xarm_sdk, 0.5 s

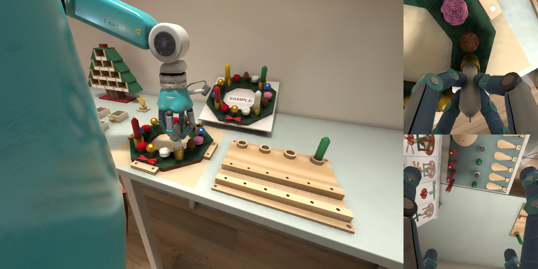R 521 -255 407, 0 0 -100, 0 100 0, 126, tips 0 -73 123, 72 0 123, 0 72 123, -72 0 123. L 286 435 82, -1 0 -100, 68 -73 -1, 14, tips 0 13 122, 14 0 123, 0 -14 123, -13 0 123. Base. Head 57 31. Camera 126 75 315, 47 72 -51, 83 -55 0
right.set_servo_cartesian([520.5, -255.3, 406.6, 180.0, 0.0, -180.0])
right.set_gripper_position(850)
right.move_thumb(0.0, -72.6, 123.2)
right.move_index(72.4, 0.0, 123.3)
right.move_middle(0.0, 72.4, 123.3)
right.move_ring(-72.4, 0.0, 123.3)
left.set_servo_cartesian([285.8, 435.4, 81.8, -179.7, 0.4, 42.8])
left.set_gripper_position(96)
left.move_thumb(0.0, 13.4, 122.4)
left.move_index(14.4, 0.0, 122.5)
left.move_middle(0.0, -14.3, 122.6)
left.move_ring(-13.3, 0.0, 123.1)
base.move(0.0, 0.0, 0.0)
head.move(56.6, 30.9)

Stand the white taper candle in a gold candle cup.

right.set_servo_cartesian([520.3, -255.3, 406.7, 180.0, 0.0, -180.0])
right.move_thumb(0.0, -72.5, 123.2)
right.move_index(72.3, 0.0, 123.3)
right.move_middle(0.0, 72.3, 123.3)
left.set_servo_cartesian([286.0, 434.9, 75.1, -179.6, 0.3, 42.8])
left.set_gripper_position(0)
left.move_thumb(0.0, 2.3, 116.1)
left.move_index(-2.6, 0.0, 113.5)
left.move_middle(0.0, 2.6, 113.7)
left.move_ring(5.1, 0.0, 112.6)
